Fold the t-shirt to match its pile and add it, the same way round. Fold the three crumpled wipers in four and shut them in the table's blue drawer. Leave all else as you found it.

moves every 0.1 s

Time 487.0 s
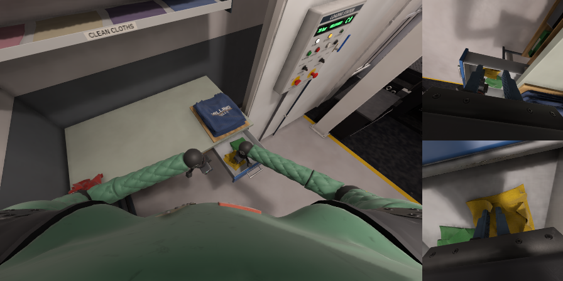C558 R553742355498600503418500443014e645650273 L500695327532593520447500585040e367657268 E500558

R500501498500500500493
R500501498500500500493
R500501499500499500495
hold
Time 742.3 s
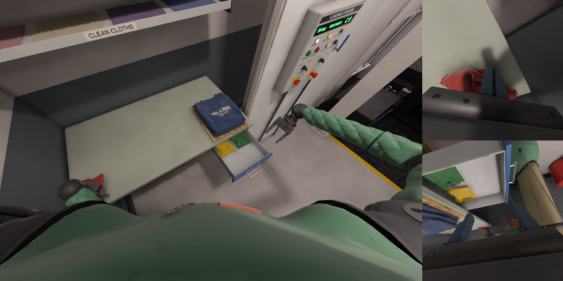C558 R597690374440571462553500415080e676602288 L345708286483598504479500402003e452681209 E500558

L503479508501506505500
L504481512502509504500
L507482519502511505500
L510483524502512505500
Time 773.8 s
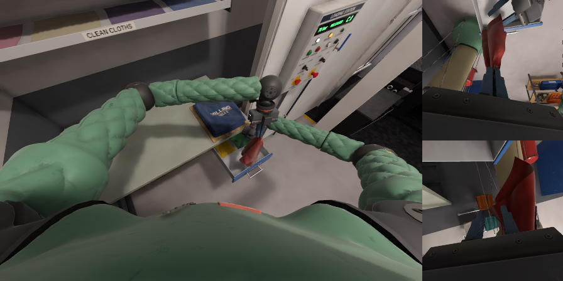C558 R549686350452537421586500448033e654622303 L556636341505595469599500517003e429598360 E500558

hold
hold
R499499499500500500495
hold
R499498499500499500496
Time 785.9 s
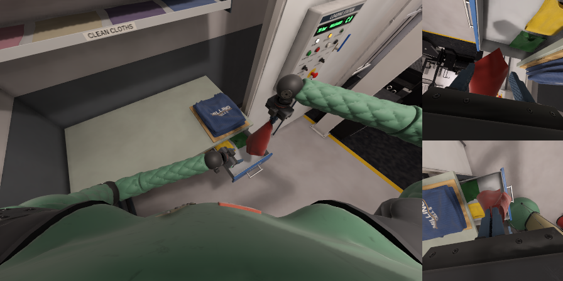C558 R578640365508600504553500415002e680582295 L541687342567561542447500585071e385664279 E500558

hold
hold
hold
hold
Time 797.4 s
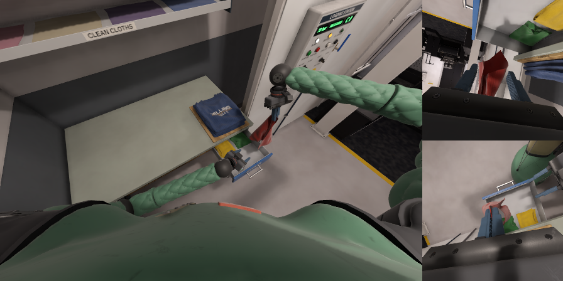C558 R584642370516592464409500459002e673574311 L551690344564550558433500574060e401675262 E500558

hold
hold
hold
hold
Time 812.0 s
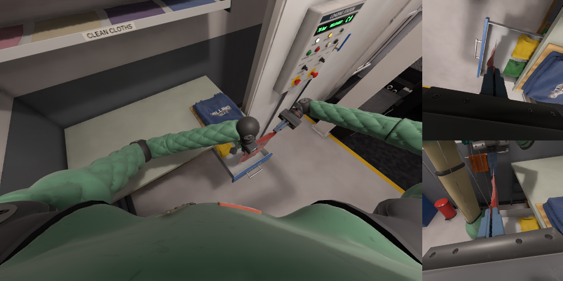C558 R588658363423531444439491579002e680586290 L544661336515598509446500584002e417648324 E500558

R499498499492512501500
R499498499493512501500
R499498498496508500500
R499498499
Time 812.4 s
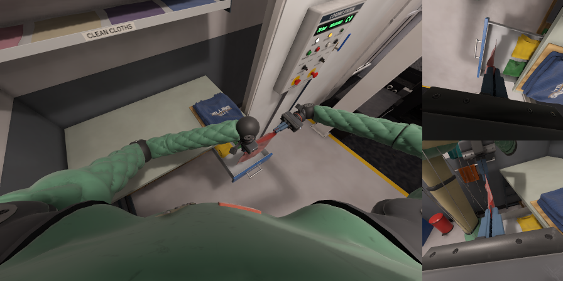C558 R588658363414524455454500589002e682585285 L544661336515598509446500584002e417648324 E500558

hold
R499499499500500500500
hold
hold
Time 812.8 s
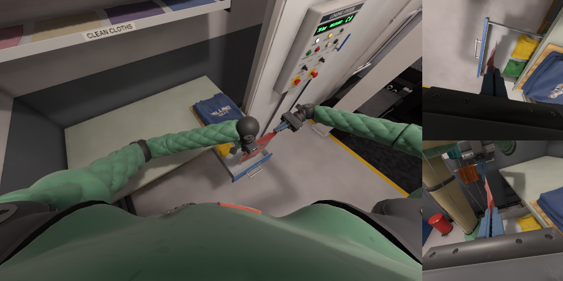C558 R588658363414524456454500589002e682585285 L544661336515598509446500584002e417648324 E500558

hold
hold
hold
hold
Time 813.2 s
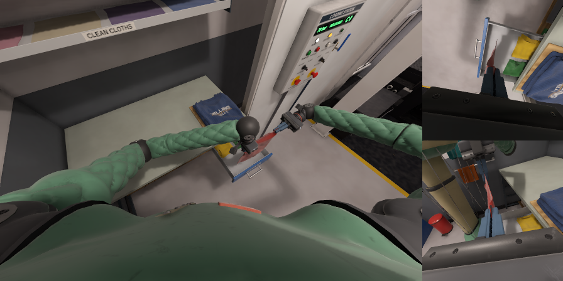C558 R588658363414524456454500589002e682585285 L544661336515598509446500584002e417648324 E500558

hold
hold
hold
R501498494 L501499494
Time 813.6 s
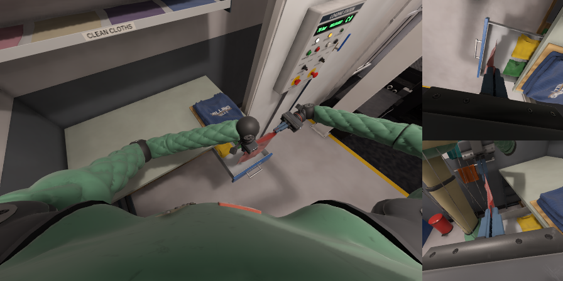C558 R588658363414524456454500589002e682585285 L544661336515598509446500584002e417648324 E500558

R504498489 L504499488501500499500
R509498481 L509499480
R512499474500499500500 L512500474501501498500
R515499469 L515501469501501498500
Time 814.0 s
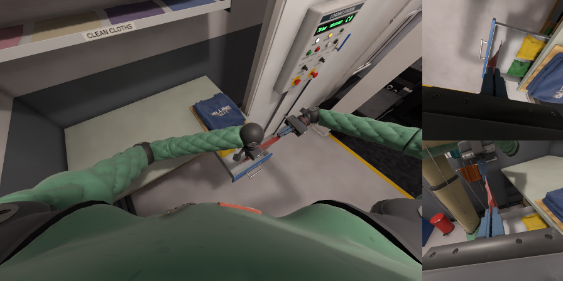C558 R592658355414524455454500589002e685583280 L548661327517598510447500585002e420650322 E500558

R515499468e508489485 L515501468501500498500
R515499469 L515500469501500498500
R513499473500499500500 L513501472501500498500
R510500479 L509502480501500498500
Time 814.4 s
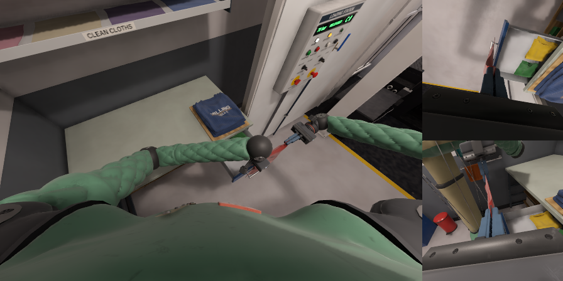C558 R598658344414524455453500588002e689577272 L554662316519597512447500585002e427654319 E500558

R506501486 L506503486501500498500
R502505493500499500500 L503507493501500498500
R500511497 L500513496501500498500
R499518499 L498519499
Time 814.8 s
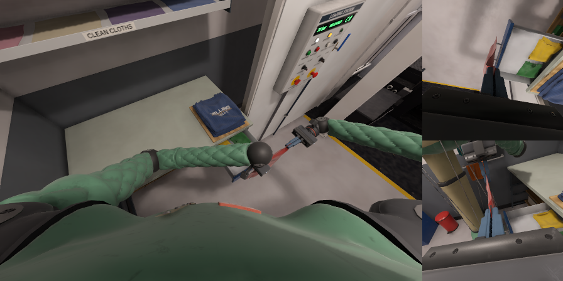C558 R600661341415524454452500588002e689577270 L556666314521597513447500585002e427656317 E500558

R499523500500499499500 L498523500501500498500
R498524500 L498524500e491501495
R498522501 L498521500501500499500
R496517504 L496516503
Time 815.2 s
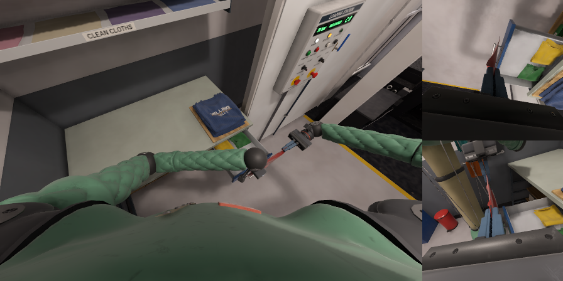C558 R600671342415524453451500587002e687583274 L556676314523596514447500585002e422658314 E500558

R494512508 L493512508
R489509514500499500500 L490509514
R487508519 L487508519
R485508521 L485508522500500499500
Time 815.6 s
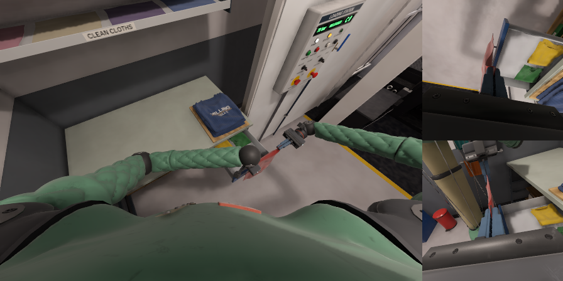C558 R595677349416524452451500587002e684588280 L552681321523596514447500585002e417657313 E500558

R486508521e485516526 L484509522
R486509519501500499500 L486509519500500501500
R486509519501499499500 L487509518500500502500
R488511518501499498500 L487511519499500502500
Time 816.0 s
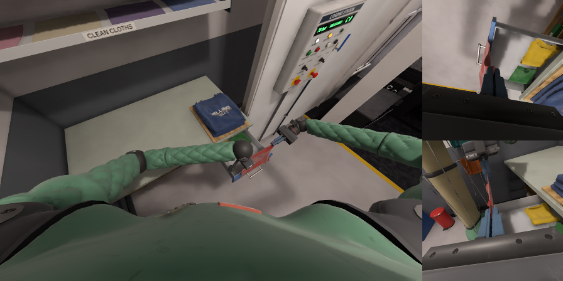C558 R590682357416525451450500586002e679593287 L546686329522597514447500585002e411655314 E500558

R487512519 L487513519498500503500
R487513518501500498500 L487513518498500503500
R488514517501500498500 L488514516498500503500
R488514516502500497500 L488515515
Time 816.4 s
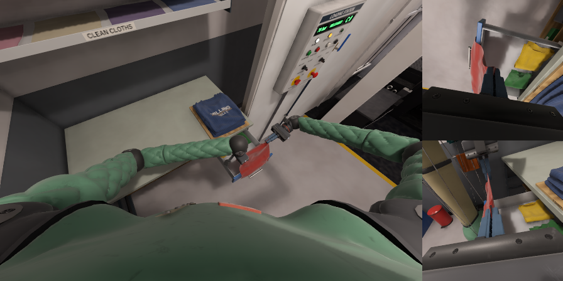C558 R586688365417527451449500586002e673599294 L541692337517598511447500585002e408653315 E500558

R489515514502499497500 L489515515499500501500e496495505
R490517513502499497500 L490516514499500501500
R491518513502500497500 L491517513
R492518512502500497500 L491518512500500501500
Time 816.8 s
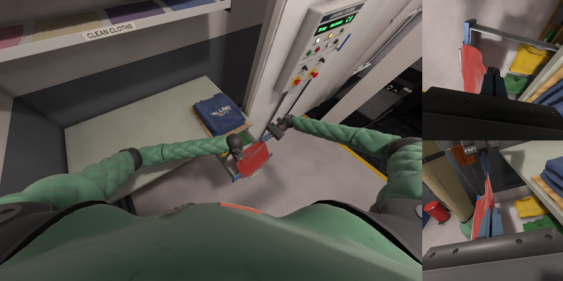C558 R582695371419532451448500586002e668604300 L538700343516598509447501585002e405652315 E500558

R491517511502499497500e481511520 L491518511500500502500
R493517509502499496500 L493517509
R493517509503500495500 L493517508499500502500
R494517507503500495500 L493517507
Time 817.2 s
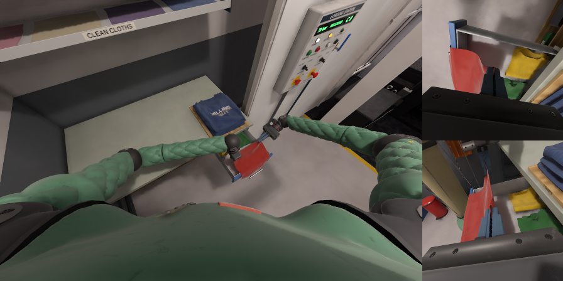C558 R579702374421537451448500585002e662607305 L535707347514599508447500585002e404652315 E500558

R494516506503499496500 L494516507499500501500
R494514507503499496500 L494515507499500501500
R494513508503500495500 L494512508
R492510511503500495500 L492510510501500501500
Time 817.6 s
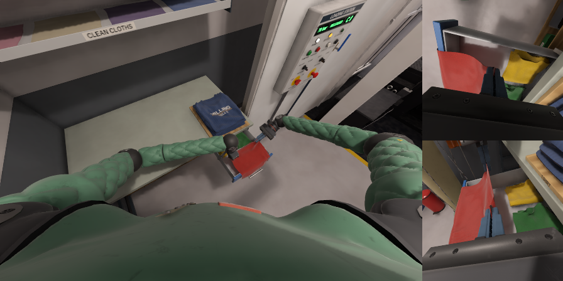C558 R577709378424543452447500585002e658610309 L533713350512599507447501585002e404652314 E500558

R491508512504500496500 L490508513
R490506515505500496500 L489507515501500501500
R489505515505500496500e484504517 L489506515502500501500
R491503513504500497500e485502516 L491504512
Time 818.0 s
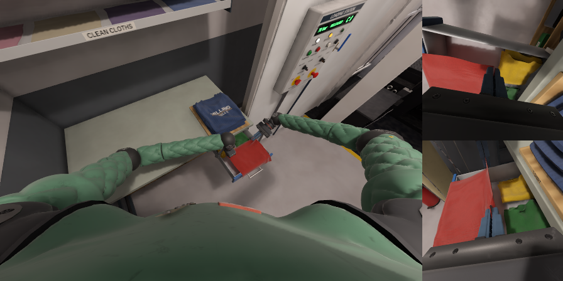C558 R573713385426551455447497584002e654611313 L529717357511599509447498585002e403651315 E500558

R493502509503501497500 L493502509502500501500
R497500504502501498500
hold
R500498499
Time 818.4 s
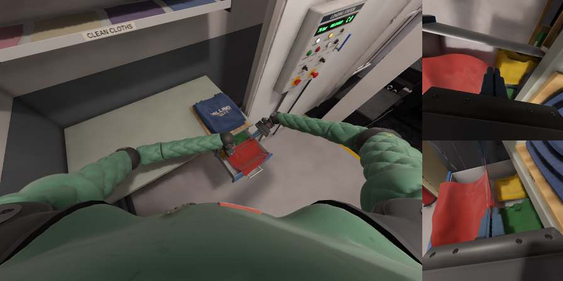C558 R572714386427553457447496585002e653610314 L528718359510599510447496584002e403650315 E500558

hold
hold
hold
hold
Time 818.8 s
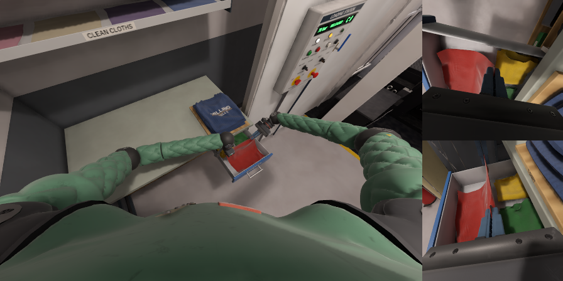C558 R572714386427553457447497585002e653611315 L528718359510599510447496584002e402650315 E500558

hold
hold
hold
hold
R498498499501498499500 L497499500501500500500
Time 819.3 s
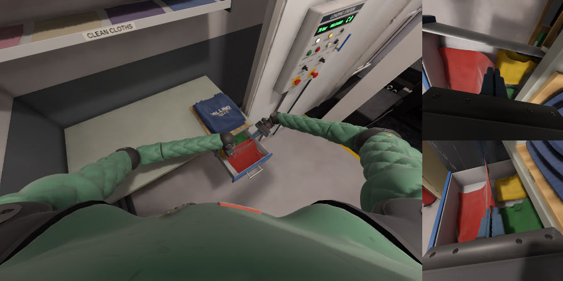C558 R572714386427553457447497585002e653611315 L528718359510599510447496584002e402650315 E500558

R496498498503497498500 L495499500502500501500
R494499498503496497500 L493499499503500502500
R493499497503496497500 L491499499503500502500
R491499496503497498500 L489499500503500502500e496496504
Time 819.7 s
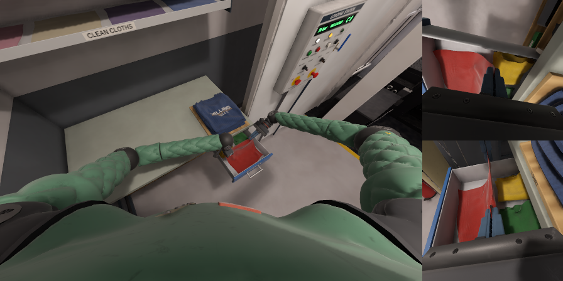C558 R570714386431557455443495582002e653610316 L525718359508599514447492584002e401650315 E500558

R491500496503497498500 L488499500503500502500
R492500497503497497500 L489499501504500502500
R492499498504496497500 L491500501504500502500
R494499499504496497500 L492500503503500502500
